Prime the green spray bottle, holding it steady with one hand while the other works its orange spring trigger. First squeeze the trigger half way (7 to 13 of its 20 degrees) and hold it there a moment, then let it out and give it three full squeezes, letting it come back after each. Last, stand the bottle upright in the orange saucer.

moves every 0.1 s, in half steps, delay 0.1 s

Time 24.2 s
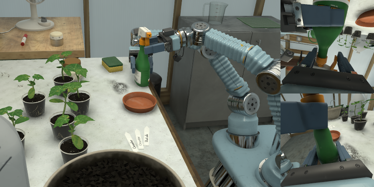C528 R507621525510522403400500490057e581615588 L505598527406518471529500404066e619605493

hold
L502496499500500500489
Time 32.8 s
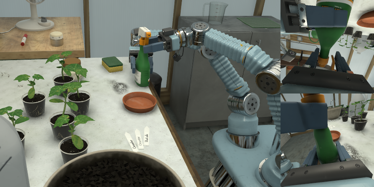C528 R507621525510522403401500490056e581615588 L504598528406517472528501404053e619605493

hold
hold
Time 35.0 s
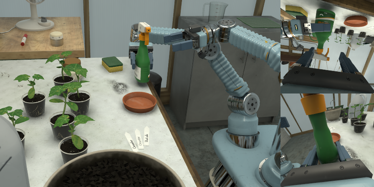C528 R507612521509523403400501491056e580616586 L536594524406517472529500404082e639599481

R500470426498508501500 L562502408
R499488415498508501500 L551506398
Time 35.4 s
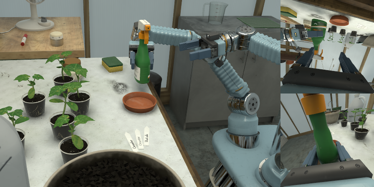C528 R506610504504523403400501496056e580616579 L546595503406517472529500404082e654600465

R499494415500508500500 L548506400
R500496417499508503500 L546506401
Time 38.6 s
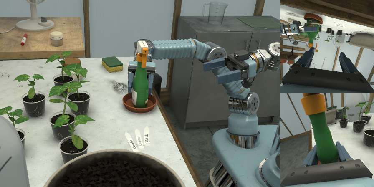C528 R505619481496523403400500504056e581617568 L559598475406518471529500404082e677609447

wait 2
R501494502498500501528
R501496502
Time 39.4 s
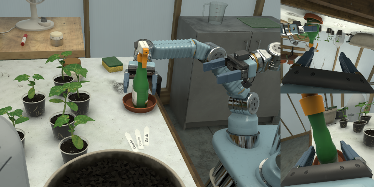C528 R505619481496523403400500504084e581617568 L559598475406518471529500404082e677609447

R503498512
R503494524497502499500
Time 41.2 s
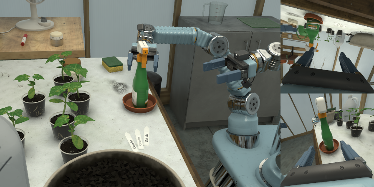C528 R506613512496523403400500504084e587611584 L559597475406518471529500404082e677609447

hold
hold
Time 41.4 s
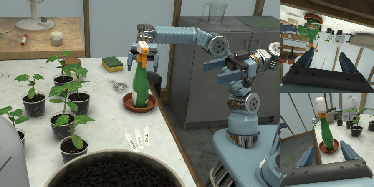C528 R506613512496523403400500504084e586611584 L559597475406518471529500404082e677609447

hold
hold
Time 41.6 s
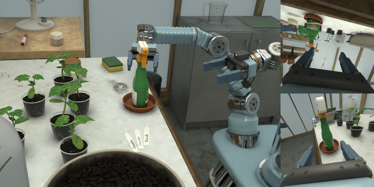C528 R506613512496523403400500504084e586611584 L559597475406518471529500404082e677609447

done
